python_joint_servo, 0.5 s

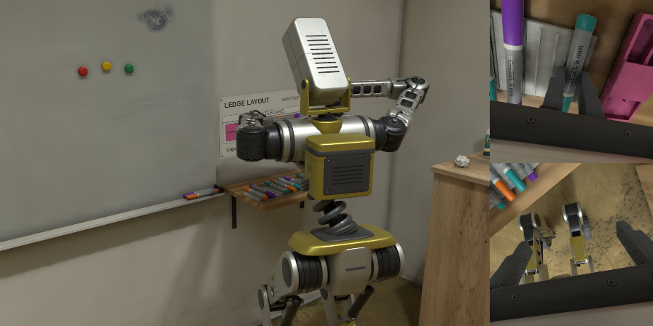R joints 119 47 -93 133 -63 90 -94, 280 -140 184, 0 0 -100, 0 -100 0, 110. L joints 89 -10 -98 64 93 -82 96, 439 -117 25, 0 0 -100, 37 -93 0, 17. Torso joints 245. Base. Camera -1252 564 608, 93 -23 -28, -24 -97 -1
right.servo_j([2.078, 0.820, -1.621, 2.326, -1.099, 1.569, -1.644])
right.gripper.move(0.110)
left.servo_j([1.554, -0.169, -1.712, 1.121, 1.616, -1.436, 1.672])
left.gripper.move(0.017)
torso.move(0.245)
base.move(0.000, 0.000, 0.000)

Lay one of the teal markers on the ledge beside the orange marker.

right.servo_j([2.076, 0.820, -1.622, 2.328, -1.102, 1.567, -1.643])
left.servo_j([1.632, -0.053, -1.666, 1.275, 1.658, -1.525, 1.575])
left.gripper.move(0.011)
torso.move(0.246)
